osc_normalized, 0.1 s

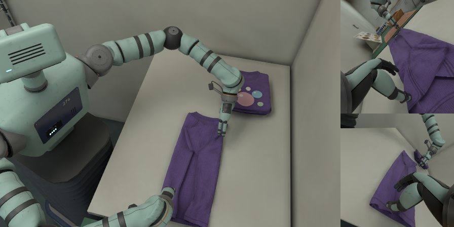R 529 -1 66, 0 -2 -100, -16 99 -2, 38, tips 13 14 104, 17 64 105, 3 64 106. L 539 392 59, 1 -3 -100, -40 92 -3, 61, tips 12 -2 105, 18 -76 105, 3 -76 105. Base. Camera 736 -298 1018, -33 52 -79, 84 54 0

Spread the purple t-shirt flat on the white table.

[0.001, 0.001, -0.003, 0.010, -0.002, 0.051, 0.10, -0.002, 0.011, 0.000, 0.000, 0.000, 0.000, 0.000, 0.000, 0.000, 0.001, 0.001, -0.032, -0.007, -0.010, -0.034, -0.52, 0.000, 0.000, 0.000, 0.000, 0.000, 0.000, 0.000, 0.000, 0.000, 0.000, 0.000, 0.000]
